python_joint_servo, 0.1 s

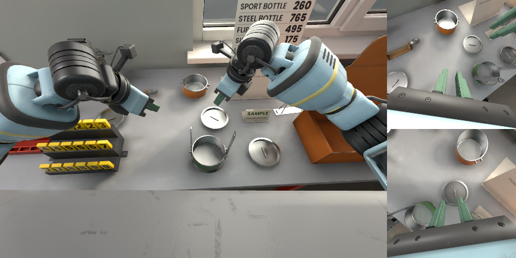R joints 87 27 -60 101 -116 93 6, 532 -86 148, 20 22 -95, 84 -55 5, 28. L joints 78 41 -52 128 -122 89 32, 469 120 185, 41 -33 -85, -63 -78 0, 20. Torso joints 438. Base. Camera 166 0 535, 54 0 -84, 0 -100 0
right.servo_j([1.517, 0.477, -1.048, 1.767, -2.018, 1.630, 0.101])
right.gripper.move(0.028)
left.servo_j([1.368, 0.718, -0.911, 2.233, -2.121, 1.548, 0.559])
left.gripper.move(0.020)
torso.move(0.438)
base.move(0.000, 0.000, 0.000)

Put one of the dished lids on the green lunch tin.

right.servo_j([1.521, 0.394, -1.129, 1.581, -2.036, 1.666, 0.062])
